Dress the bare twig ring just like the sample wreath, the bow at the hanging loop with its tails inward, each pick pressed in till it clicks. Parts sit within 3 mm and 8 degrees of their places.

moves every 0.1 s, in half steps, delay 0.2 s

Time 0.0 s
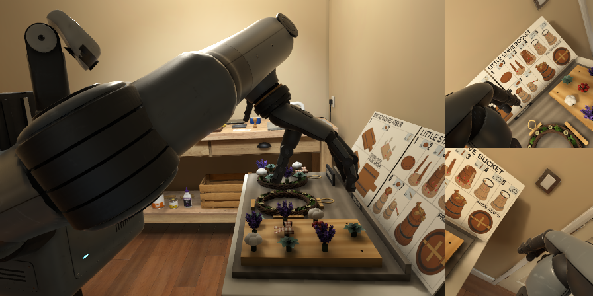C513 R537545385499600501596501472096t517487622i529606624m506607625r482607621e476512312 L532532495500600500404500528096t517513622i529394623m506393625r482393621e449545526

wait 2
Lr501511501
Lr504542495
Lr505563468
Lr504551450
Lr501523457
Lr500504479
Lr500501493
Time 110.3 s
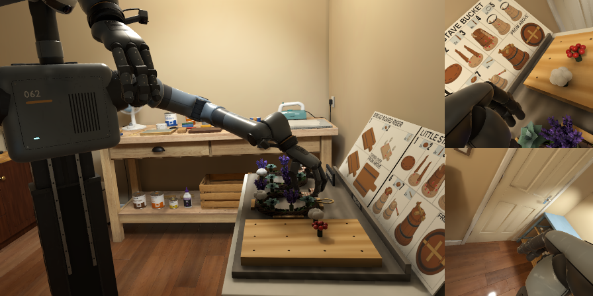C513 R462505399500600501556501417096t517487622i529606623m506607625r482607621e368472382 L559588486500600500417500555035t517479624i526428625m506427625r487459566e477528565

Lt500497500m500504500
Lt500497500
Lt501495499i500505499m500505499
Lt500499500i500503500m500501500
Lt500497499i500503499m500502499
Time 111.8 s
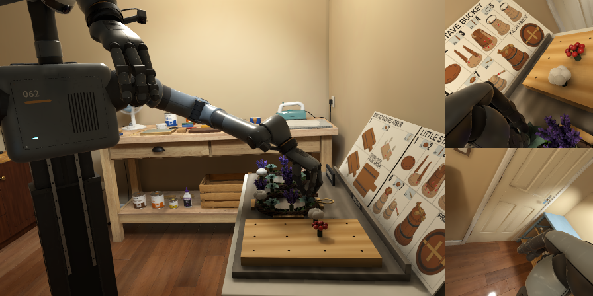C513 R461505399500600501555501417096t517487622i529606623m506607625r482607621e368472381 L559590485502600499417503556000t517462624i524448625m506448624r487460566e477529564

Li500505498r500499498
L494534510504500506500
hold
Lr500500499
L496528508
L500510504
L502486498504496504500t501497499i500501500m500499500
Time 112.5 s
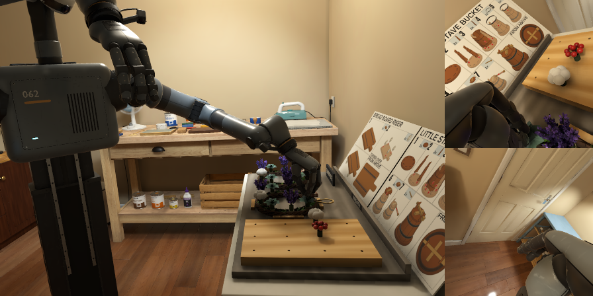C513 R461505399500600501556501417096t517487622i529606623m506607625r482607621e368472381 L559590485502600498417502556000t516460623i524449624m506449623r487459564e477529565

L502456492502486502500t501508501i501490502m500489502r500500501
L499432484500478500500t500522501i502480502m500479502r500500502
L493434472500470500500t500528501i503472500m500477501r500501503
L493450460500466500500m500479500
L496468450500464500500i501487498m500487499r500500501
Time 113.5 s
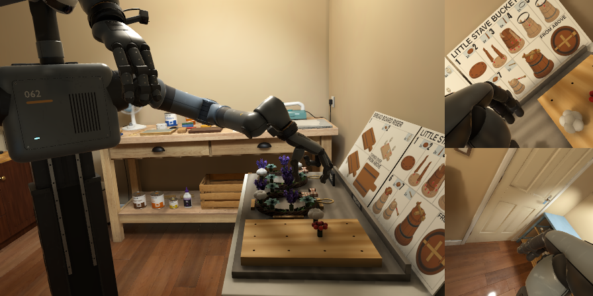C513 R462505399500600501556501417096t517487622i529606623m506607625r482607621e368472382 L558575469500600500401500513055t517489624i527418625m506417624r487460567e489532550

L496510450500474500500
L499512466500484500500
L497508484500492500500
hold
hold
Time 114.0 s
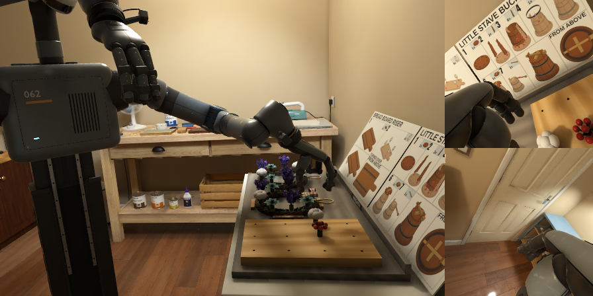C513 R462506399500600501556501417096t517487622i529606623m506607625r482607621e368472382 L557576456499600500401499489055t517489624i527418625m506417624r487460567e494537537

hold
L500516496500502500500
L498534494e498504498
L498550496
L498556498500500498500
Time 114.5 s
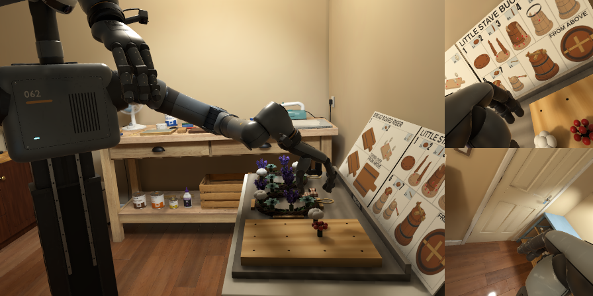C513 R462505399500600501556501417096t517487622i529606623m506607625r482607621e368472382 L556579456499600500401499490055t517489624i527418625m506417624r487460567e493537537

L498552500
L500540500
L500528502
L500518502
L500510500
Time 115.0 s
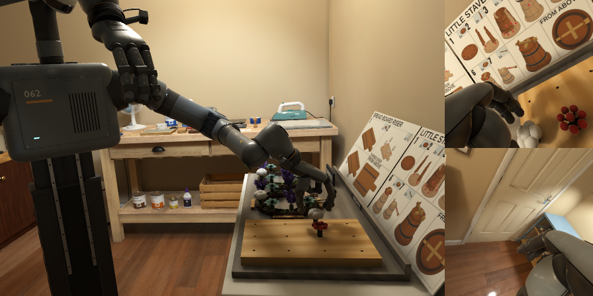C513 R462505399500600501556501417096t517487622i529606623m506607625r482607621e368472381 L556591455500600500401500490055t517489624i527418625m506417624r487460567e491541536

hold
hold
Lt500497500i500503500m500503500
Lt500491500i499508500m500508500
Lt500499500i500501500m500501500
Lt501492499i500503500m500503500r500500499
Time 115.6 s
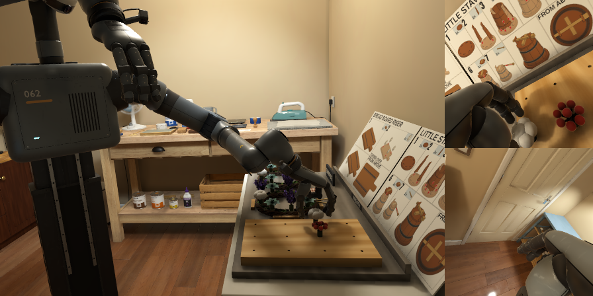C513 R462505399500600501556501417096t517487622i529606623m506607625r482607621e368472381 L556593455500600500401500490049t517486624i526421625m506420624r487460567e491542536

Lt500499500i500503500m500502500r500501500
Lt500496500i499505500m500505500r500500501
Lt500497500i500505500m500505500r500500501
Lt500498500i500502500m500501500
Lt501488498i499507499m500504499r500500498
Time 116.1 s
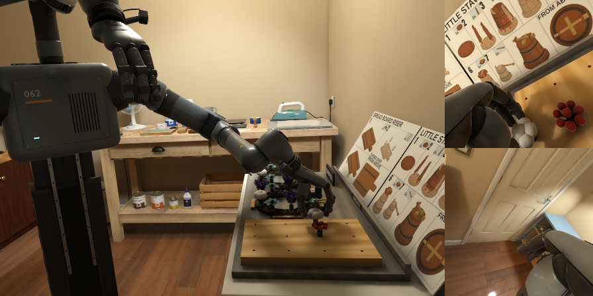C513 R462505399500600501556501417096t517487622i529606623m506607625r482607621e368472381 L556593455500600500401500490040t517481624i526426625m506425624r487460567e491542536

Lt502478494i499511497m500508497r500500497
Lt502475493i499514497m500510497r500500497
Lt502481495i499513497m500506498r500500497
Li499515497m500507498r500500497
Lt503488498i499510498m500505499r500500497
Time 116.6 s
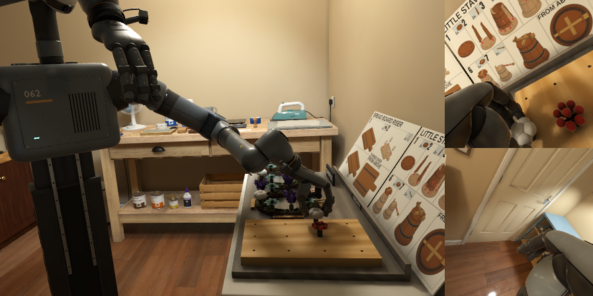C513 R462505399500600501556501417096t517487622i529606623m506607625r482607621e368472381 L556593455500600500401500490029t516474622i526427625m506430623r487460564e491542536

Lt502493499i499507499m500502500r500500497
L500498502t502498500i500504499m500499501r500500497
L500484500t501500500i500503500m500498501
L498468500t501501501i500502500r500499498
L500450504t500502501m500498501r500498500
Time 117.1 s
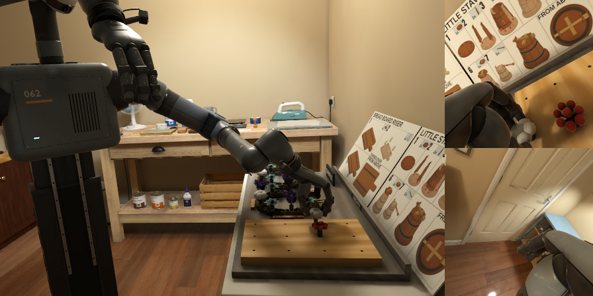C513 R462505399500600501556501417096t517487622i529606623m506607625r482607621e368472381 L556593455500600500401500490027t517474623i526429624m506431624r487460559e491541536

L501440516t500499500i500503499m500500501r500499502e509474518
L505442542i500503500m500501500r500500503e501466538
L510454570m500501500r500501503e490464556
L513470590i500502500r500501503
L513482598t500499500
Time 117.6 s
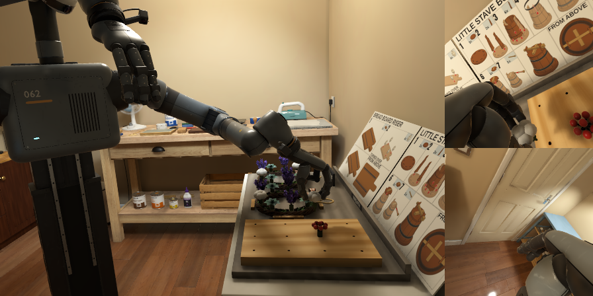C513 R462505399500600501556501417096t517487622i529606623m506607625r482607621e368472381 L558578464500600500401500490030t517477623i526430625m506430624r487459561e491534544

L516490602r500500502
L516496602
L516500604r500500501
L514502602r500500501
L513502596502500500500e457490543
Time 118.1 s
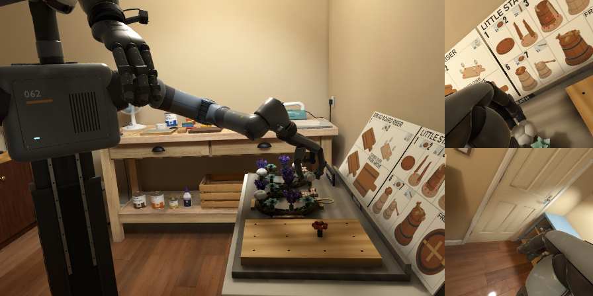C513 R462505399500600501556501417096t517487622i529606623m506607625r482607621e368472381 L562576492500600499401500489030t516477624i526431625m506430625r487459564e480530561

L513504588r500500501e463488535
L510506568i500501500
L506510544
L503508522
hold
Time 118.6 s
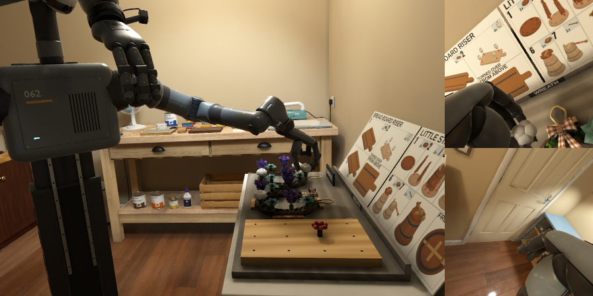C513 R462505399500600501556501417096t517487622i529606623m506607625r482607621e368472381 L565577511500600500401500489031t516477624i526430625m506430625r487459565e471528569

hold
hold
L494516500
L490534500
L490544500
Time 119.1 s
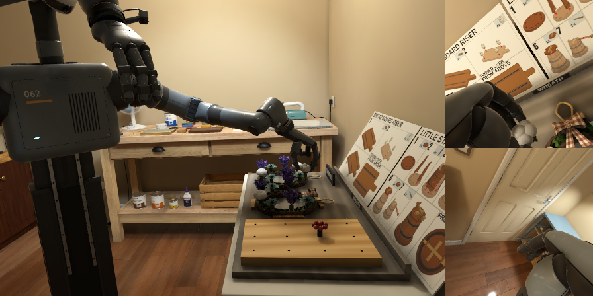C513 R462505399500600501556501417096t517487622i529606623m506607625r482607621e368472381 L565579513500600500401500489031t516477624i526430625m506430625r487459565e470529569

L494544500
L496538500
L498528498
L500522500
L500520500
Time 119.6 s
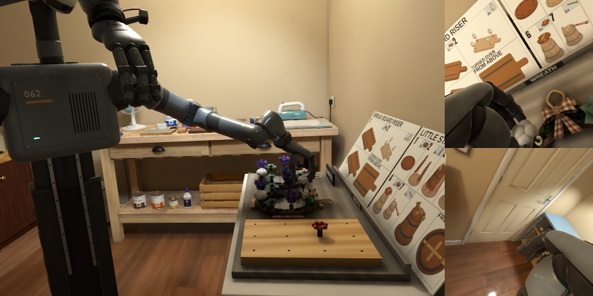C513 R462505399500600501556501417096t517487622i529606623m506607625r482607621e368472382 L563590513500600500401500489031t516477624i526430625m506430625r487459565e469533569

L500512500
hold
hold
hold
Lt500499500i500501500
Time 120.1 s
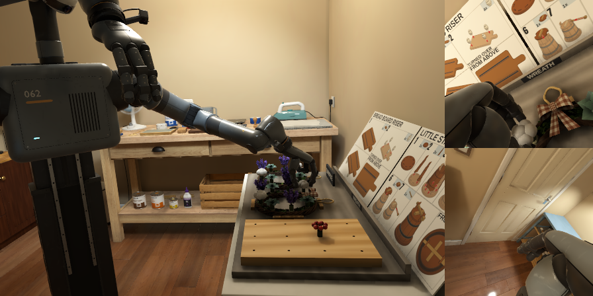C513 R462505399500600501556501417096t517487622i529606623m506607625r482607621e368472381 L563592513500600500401500489031t516478624i526429625m506430625r487459565e469534568

Lt500499500i500501500
Lt500501500i500499500m500499500
Lt500502500i500498500m500498500
Lt500503500i500497500m500497500
Lt500503500i500497500m500496500
Lt500505500i501495500m500495500
Lt500503500r500500501
Li500498499
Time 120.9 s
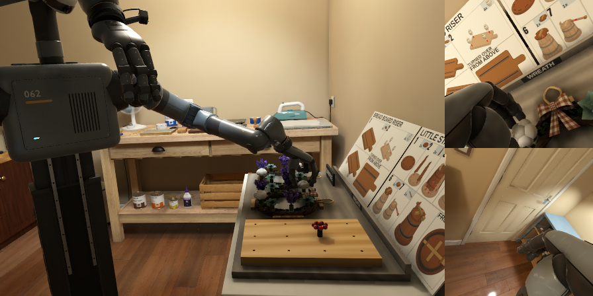C513 R462505399500600501556501417096t517487622i529606623m506607625r482607621e368472381 L563592513500600500401500489042t516482624i526424625m506425625r487459565e469534568

hold
L500494498t501503500i500498500m500497500r500500501
L500482498e506486504
L500472498i500498500
L500470498t500501500
L500476498t500493500i499507500m500506500
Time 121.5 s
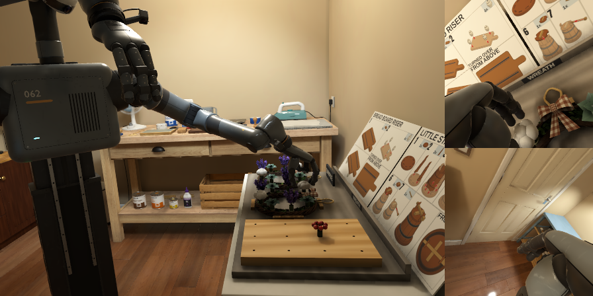C513 R462505399500600501556501417096t517487622i529606623m506607625r482607621e368472382 L564590512500600500401500489048t517485624i526421625m506421625r487459567e469532569

L500486500t500487500i499512500m500512500
L500494500t500488500i499512500m500512500
Lt500490500i499506500
Lt500496500i499505500m500506500
Lt500497500
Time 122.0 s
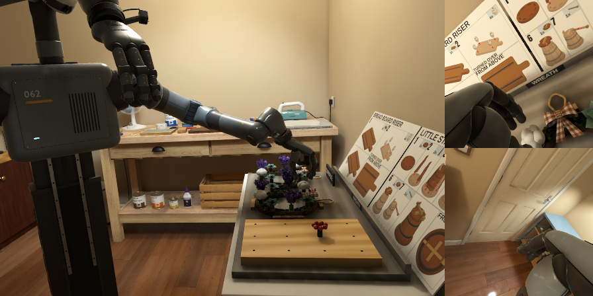C513 R462505399500600501556501417096t517487622i529606623m506607625r482607621e368472382 L564586512500600500401500489025t517474624i525433625m506432625r487459567e470531569

Lt500495498i500505499m500504499r500500499
Lt500496500i500503500m500503500r500501500
Lt501490497i500506498m500505498r500500499
Lt500501500i500501500m500501500r500500501
Lt500495498i500504499m500503499r500500499
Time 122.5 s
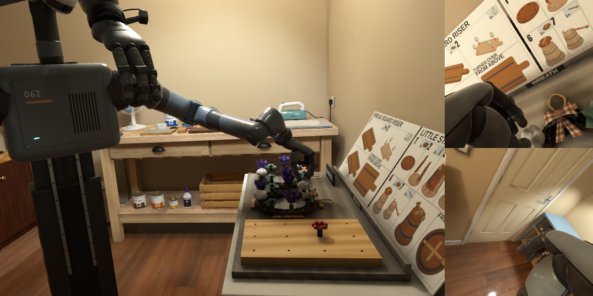C513 R462505399500600501556501417096t517487622i529606623m506607625r482607621e368472382 L564586512500600500401500489010t517466623i525439624m506439624r487460566e470531569

L498504500t501488496i499507498m500506498r500500497
L498510500t499500502i500502501m500503501r500500501
L498516500t499503502i500501501m500502501r500500501
L498518502t499504503i500501502m500502502r500500502
L496522504t500498501i500503501m500504501
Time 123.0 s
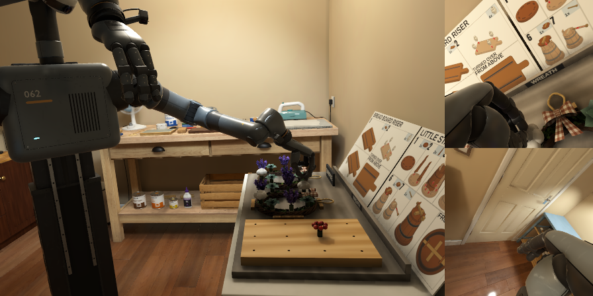C513 R462505399500600501556501417096t517487622i529606623m506607625r482607621e368472382 L563587512500600500401500489000t517460622i524444624m506444624r487460566e469532569

L494530506t500496500i500504500m500504500
L494534508t500496499i500502499m500502499
Lt502483494i499509497m500508496r500500498
Lt504472486i499516493m500514492r500500497
L492532506t505469484i499518492m500515492r500500497
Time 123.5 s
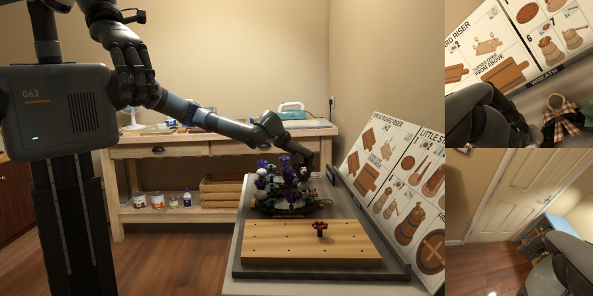C513 R461505399500600501556501417096t517487622i529606623m506607625r482607621e368472381 L564588512503600499401503490000t517458623i524447625m506449624r487460566e469533569

Lt504474487i499516493m500511494r500500497
L494524504i499517492m500511493r500500497
L498508500t505474486m500512493r500500497
L502482498t504479489i499513494m500507495r500500499
L502446498t501501499i501495500m500490501r500500502e508474508
